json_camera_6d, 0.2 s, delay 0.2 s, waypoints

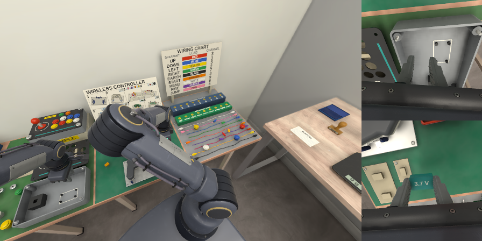R -85 117 770, 0 66 75, -28 -72 63, 39. L -505 252 620, -25 68 69, 20 73 -65, 26. Base. Camera 1527, 0 -66 -75
{"right": {"position": [-0.085, 0.117, 0.770], "rotation": [-0.959, 0.212, -0.187, -0.283, -0.719, 0.635], "gripper": 0.039}, "left": {"position": [-0.505, 0.252, 0.620], "rotation": [0.947, 0.019, 0.320, 0.204, 0.734, -0.647], "gripper": 0.026}, "base": [0.000, 0.000, 0.000]}

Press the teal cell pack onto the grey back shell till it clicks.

{"right": {"position": [-0.111, 0.123, 0.747], "rotation": [-1.000, -0.012, 0.008, 0.014, -0.750, 0.661], "gripper": 0.028}, "left": {"position": [-0.494, 0.249, 0.624], "rotation": [0.870, -0.244, 0.429, 0.472, 0.664, -0.580], "gripper": 0.026}, "base": [0.001, 0.000, 0.000]}
